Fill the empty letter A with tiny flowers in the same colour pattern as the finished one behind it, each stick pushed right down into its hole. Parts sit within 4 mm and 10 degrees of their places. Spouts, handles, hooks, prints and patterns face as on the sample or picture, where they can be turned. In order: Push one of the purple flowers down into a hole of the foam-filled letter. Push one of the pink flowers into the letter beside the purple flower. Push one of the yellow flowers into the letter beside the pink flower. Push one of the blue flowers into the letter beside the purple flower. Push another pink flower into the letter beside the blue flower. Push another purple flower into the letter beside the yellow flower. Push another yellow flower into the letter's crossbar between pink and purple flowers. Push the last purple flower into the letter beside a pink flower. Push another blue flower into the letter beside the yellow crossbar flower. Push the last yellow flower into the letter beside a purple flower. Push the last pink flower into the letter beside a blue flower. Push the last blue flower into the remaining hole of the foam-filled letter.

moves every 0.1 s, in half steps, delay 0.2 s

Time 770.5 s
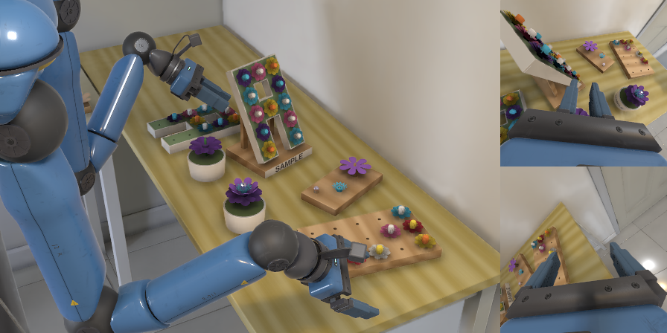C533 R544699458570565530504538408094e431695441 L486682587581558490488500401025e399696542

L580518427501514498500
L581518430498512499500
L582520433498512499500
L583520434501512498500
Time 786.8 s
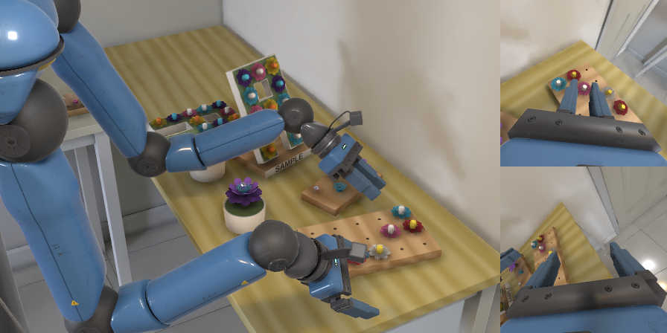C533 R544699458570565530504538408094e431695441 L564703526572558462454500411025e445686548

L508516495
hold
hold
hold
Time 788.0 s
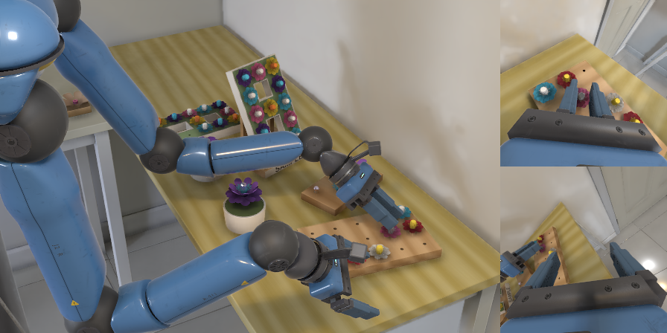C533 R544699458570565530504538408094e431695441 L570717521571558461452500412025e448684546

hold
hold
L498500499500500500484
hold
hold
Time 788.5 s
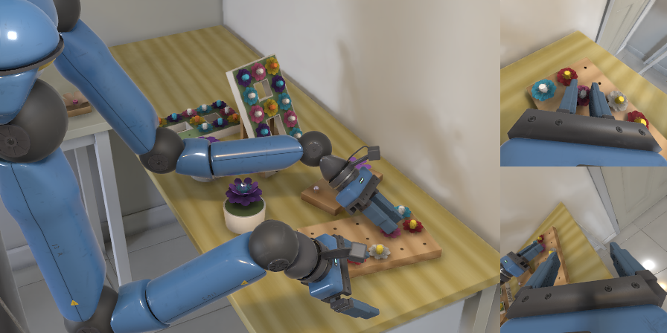C533 R544699458570565530504538408094e431695441 L570718521571558461452500412025e448684546

L500498500
hold
hold
hold
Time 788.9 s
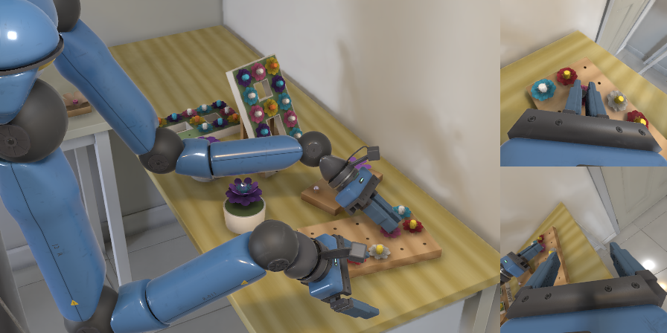C533 R544699458570565530504538408094e431695441 L570718521571558461452500412011e448684546

L500494500
L500486500
L500474500
L499464502
L492452505
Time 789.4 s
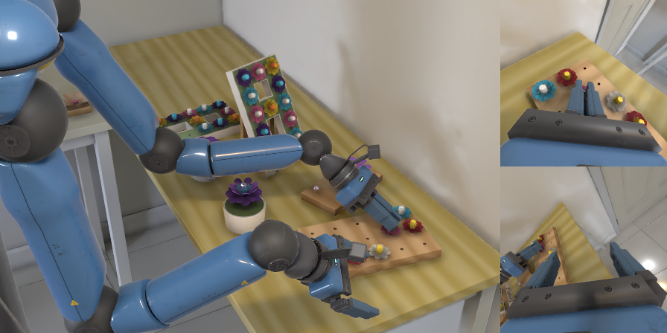C533 R544699458570565530504538408094e431695441 L570716521571558461452500412009e448684546

L484442511500498500500
L466442524500496500500
L449444537500494500500
L434452549498492499500
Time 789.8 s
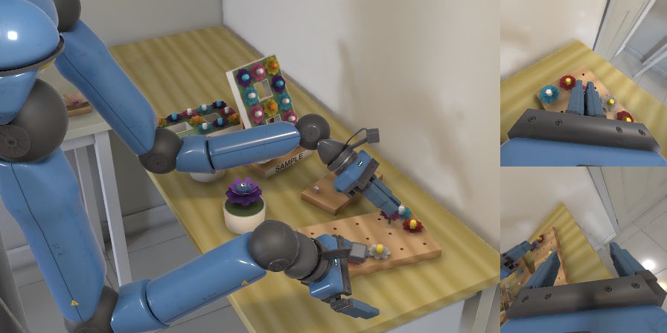C533 R544699458570565530504538408094e431695441 L567705523572558462453500412009e445686547

L425462557498492499500
L419472558500492500500
L418478560500492500500
L418480560500490500500
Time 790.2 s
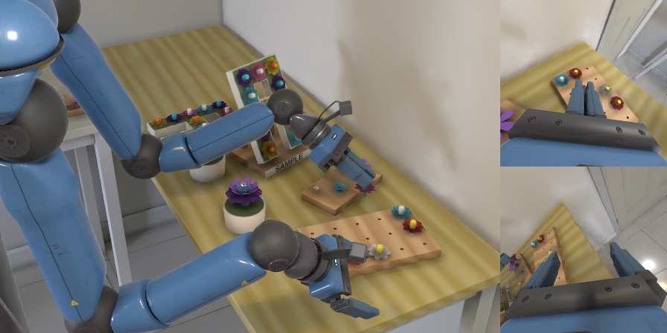C533 R544699458570565530504538408094e431695441 L552695534574558466459500409008e432691550

L416480559500490500500
L416482559500490500500
L417482562500490500500
L417482562500492500500
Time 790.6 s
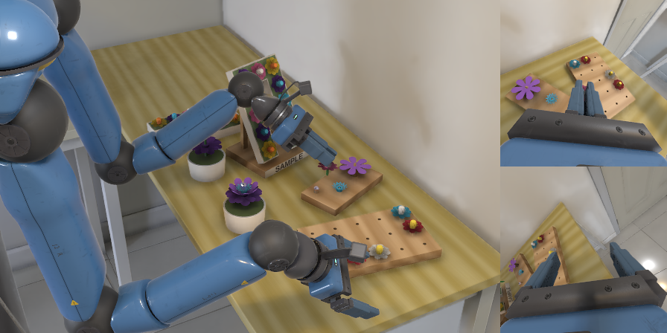C533 R544699458570565530504538408094e431695441 L533690548577557472466500406008e418695551

L417484562500492500500
L419484563500490500500
L421484564500490500500
L421484566500490500500
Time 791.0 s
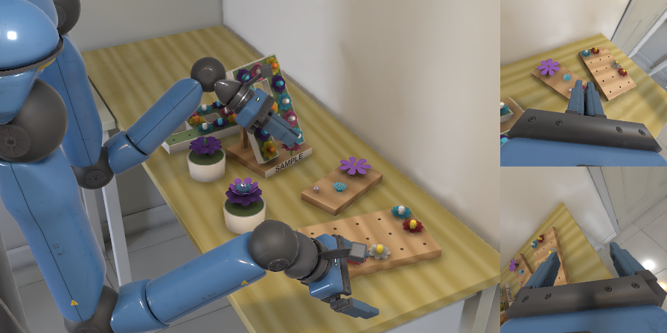C533 R544699458570565530504538408094e431695441 L515686561579557477472500404008e405696548

L422486569502490501500
L424488570502490501500
L426488574499490502500
L426492577499490502500
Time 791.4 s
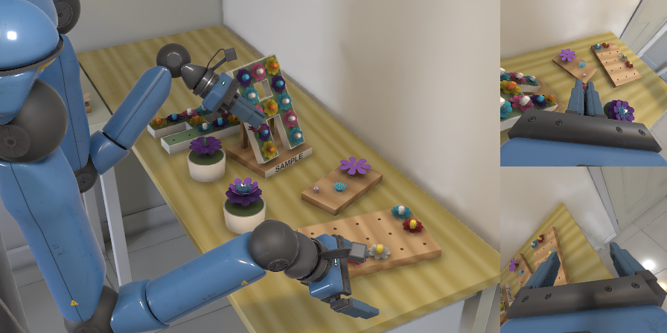C533 R544699458570565530504538408094e431695441 L497682576580557484480500402008e400696544

L428496578500490500500
L430502579500488500500
L433510581502488501500
L438524581502488501500
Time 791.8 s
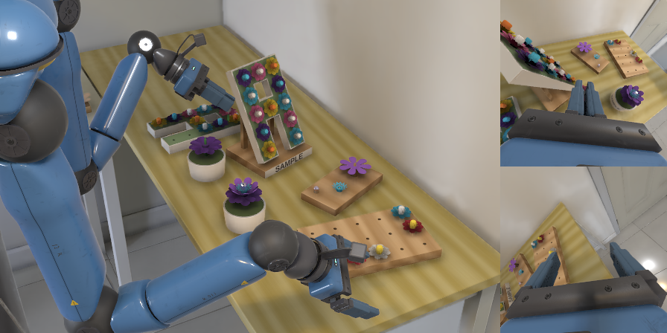C533 R544699458570565530504538408094e431695441 L481681593581557490488499401008e402696544

L441536581500488500500
L446548575500490500500
L454556570500490500500
L465556561500490500500
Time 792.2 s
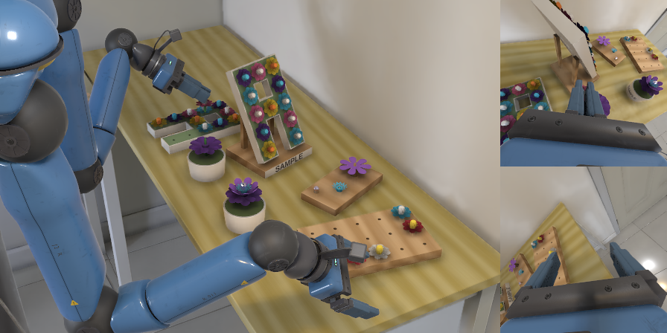C533 R544699458570565530504538408094e431695441 L467687610582557497497500400008e403696546

L473554547501492503500
L482546533501494503500
L486538522502494501500
L492528514
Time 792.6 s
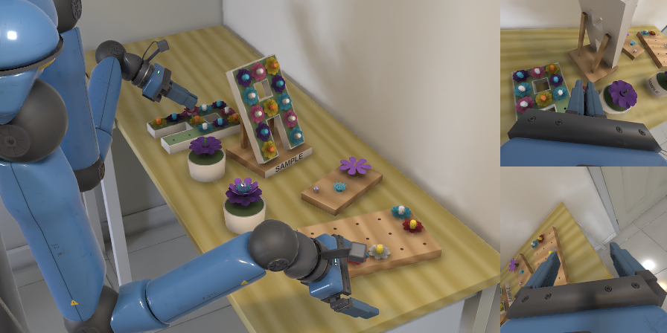C533 R544699458570565530504538408094e431695441 L460699622581558502502499400008e404696548

L497518505
hold
hold
hold
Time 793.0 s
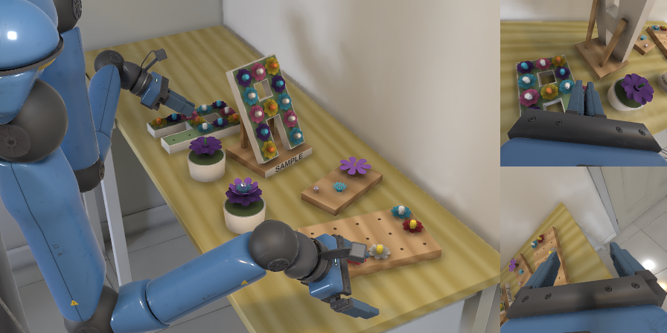C533 R544699458570565530504538408094e431695441 L458704624581558504505500400008e404696547

L495510516
L492522528
L495532520
L499538506
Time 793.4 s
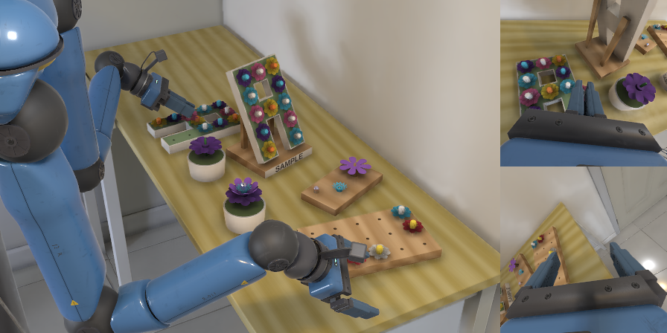C533 R544699458570565530504538408094e431695441 L458706627581558504505500400008e404696549

L500534500500500500500
L499526497
L498526499
L500526500
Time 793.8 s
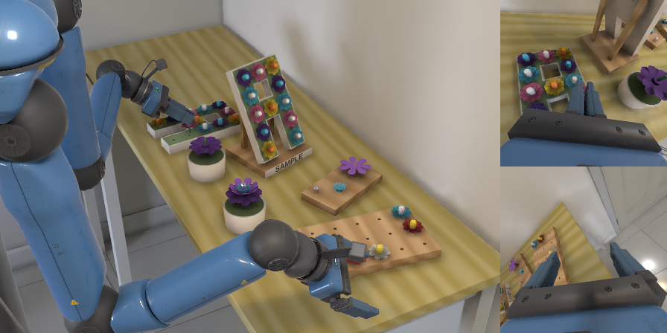C533 R544699459570565530504538408094e431695441 L457714628581558503504500400008e404696548

L500526500
L500522500
L500518500
hold
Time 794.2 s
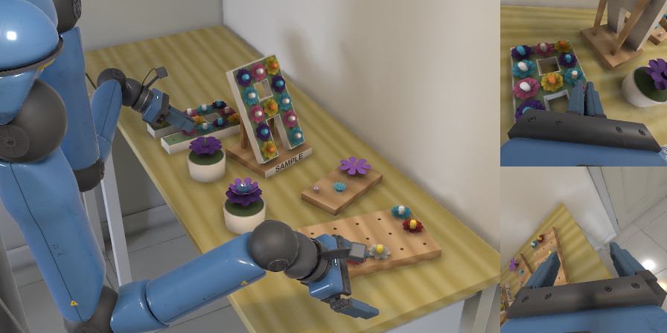C533 R544699458570565530504538408094e431695441 L457718628582557504504500400009e404696547

L502510501
L502500501
L502500501
hold
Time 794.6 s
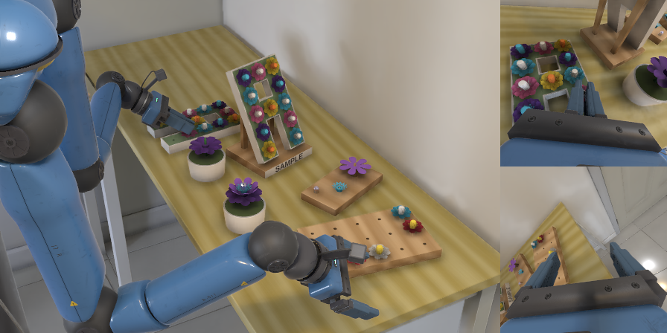C533 R544699458570565530504538408094e431695441 L457719628582557504504500400010e404696547

hold
L502502501499500502515
hold
hold
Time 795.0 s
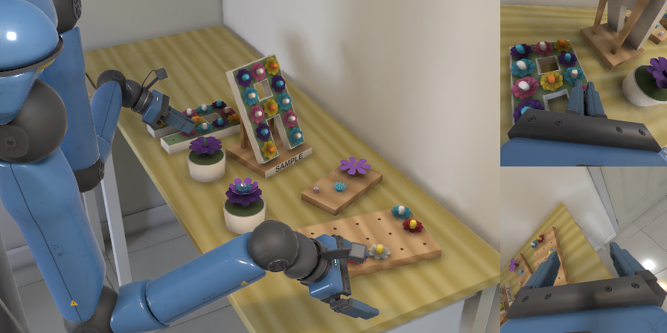C533 R544699458570565530504538408094e431695441 L457718628582558504504500400010e404696547

hold
hold
hold
L500500500
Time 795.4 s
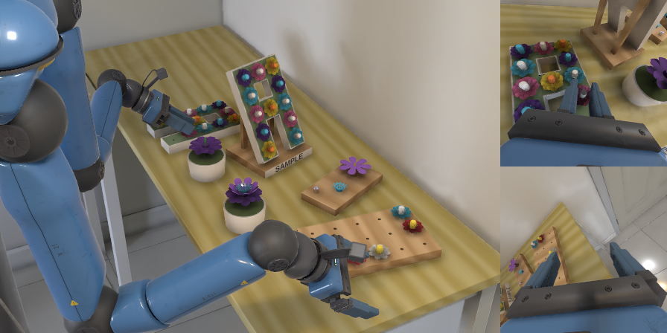C533 R544699458570565530504538408094e431695441 L457718628581558504504500400025e404696547

L500490500
L500474500
L502454497
L505436489500502500500
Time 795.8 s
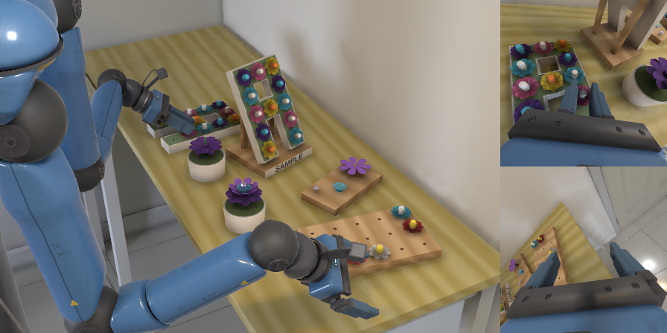C533 R544699458570565530504538408094e431695441 L457717628581558503504500400025e404696548

L512420472500504500500
L521410459501506498500
L531414446499508497500
L537424436498510499500
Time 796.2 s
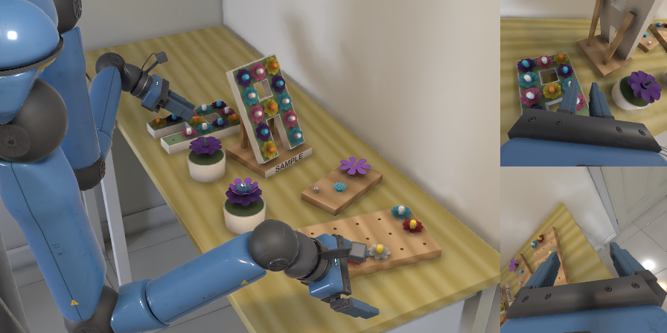C533 R544699459570565530504538408094e431695441 L459702624581558502503500400025e404696549

L545436427498510499500
L552446419498510499500
L559460416501510498500
L565474418501510498500
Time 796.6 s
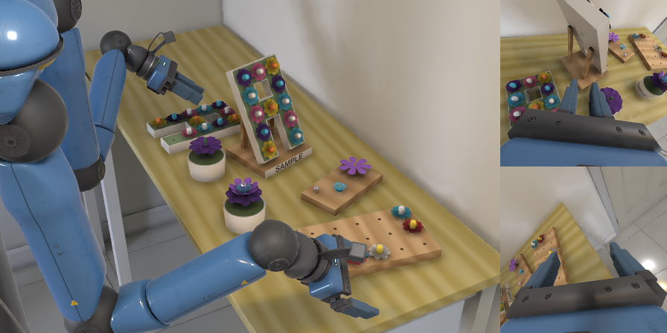C533 R544699458570565530504538408094e431695441 L468686609581558496496499400025e403696547

L571488419498512499500
L575498422498510499500
L579506426499508497500
L582510428501508498500
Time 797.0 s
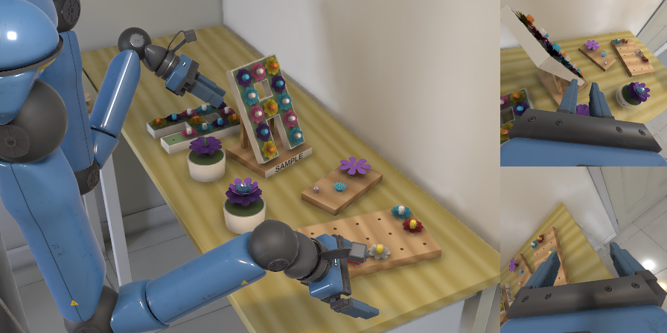C533 R544699458570565530504538408094e431695441 L483681591581558490488500401025e401696544

L584514432500508500500
L587518439500508500500
L591520444501508498500
L594520448499508497500
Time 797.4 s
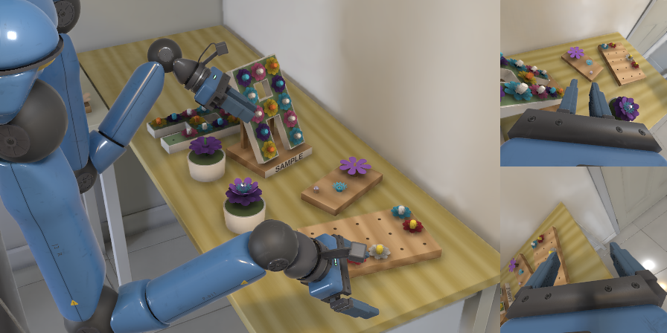C533 R544699458570565530504538408094e431695441 L501683575580558485482500402025e402696547

L596520451498508499500
L598520452500506500500
L598522455500506500500
L599522458500506500500
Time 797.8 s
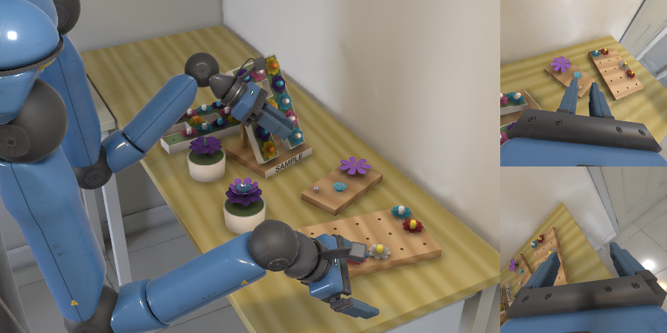C533 R544699458570565530504538408094e431695441 L522687563580557480477499403025e414695551

L598522460501506498500
L598524460501506498500
L598526460500506500500
L596526459500506500500
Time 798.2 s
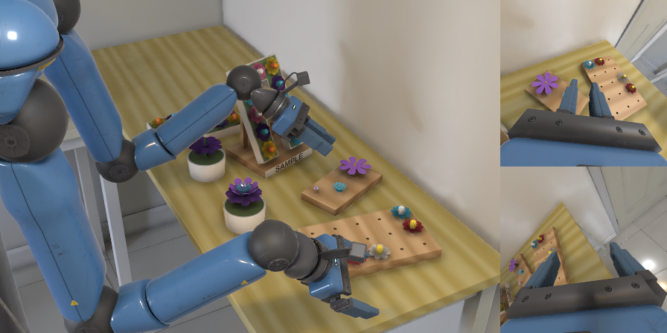C533 R544699458570565530504538408094e431695441 L544692553579557477472500404025e429692552

L595528457503506499500
L591530460503506499500
L578534469500506500500
L564536473500504500500
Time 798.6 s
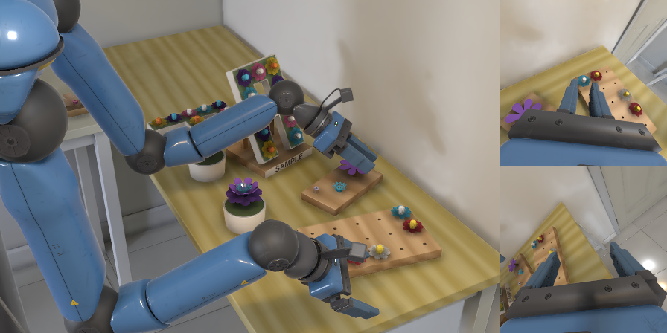C533 R544699458570565530504538408094e431695441 L565698544577557473467500405025e445686551

L544538482500502500500
L528538489
L514530497
L504518500
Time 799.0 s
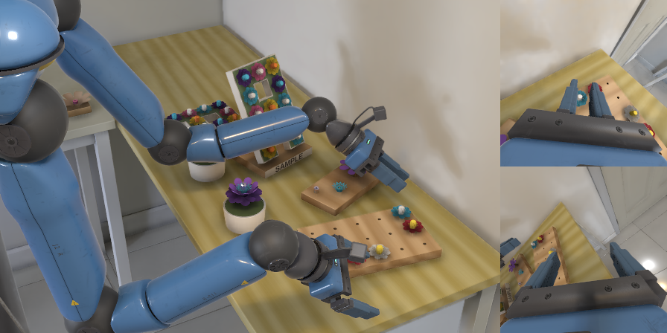C533 R544699458570565530504538408094e431695441 L578706538576558471465499406025e454681550

L502508501
hold
hold
L498516499
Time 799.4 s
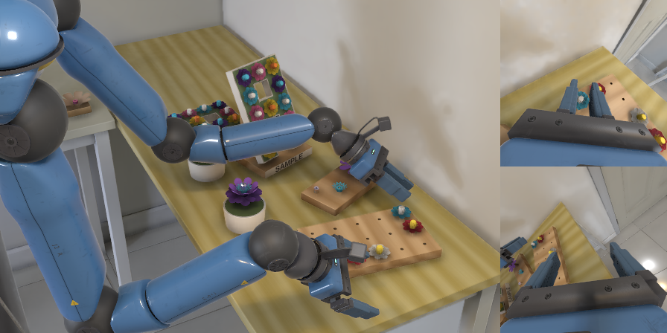C533 R544699458570565530504538408094e431695441 L579709538577557471465500406025e454680550

L498532499
L498534499
L500528500
L500522500
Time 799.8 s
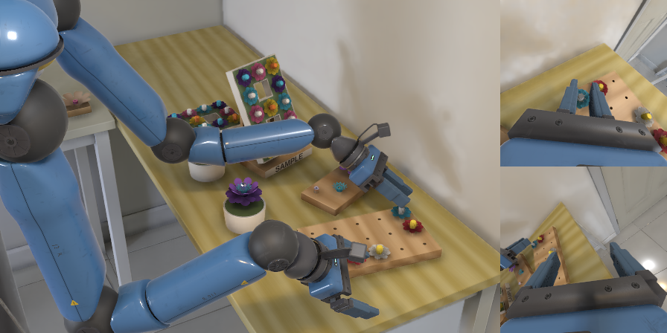C533 R544699458570565530504538408094e431695441 L579715537577557471465500406025e454680550

L500512500
L500504500
hold
hold
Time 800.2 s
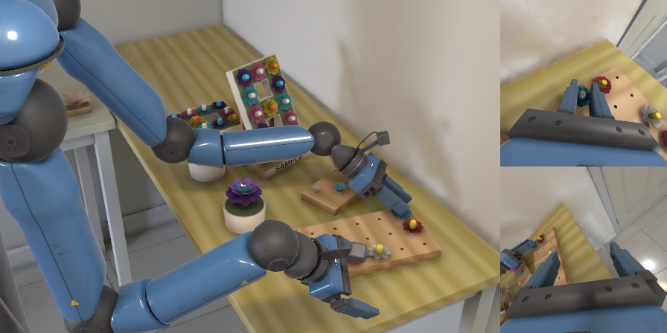C533 R544699458570565530504538408094e431695441 L579718537577557471465500406025e454680550

L498500499500502500484
hold
hold
hold
hold
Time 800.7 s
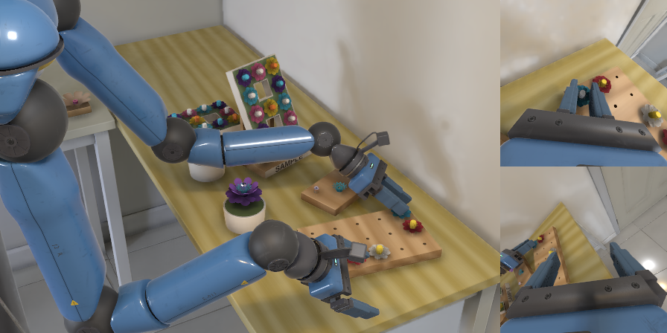C533 R544699458570565530504538408094e431695441 L579718537576557470464500407021e454680550

hold
L500498500
L500494500
L500486500
L500476500
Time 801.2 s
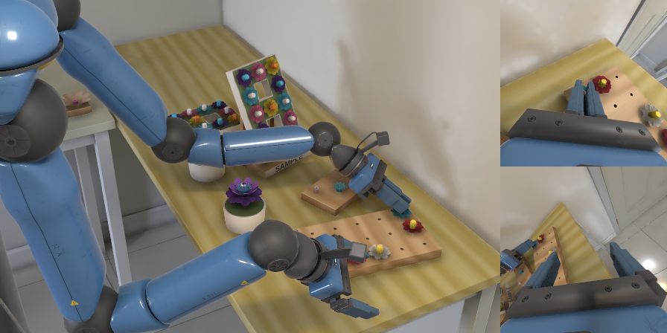C533 R544699458570565530504538408094e431695441 L579718537576557470464500407009e454680550

L499464502
L492450505500498500500
L480440509
L460440520500498500500
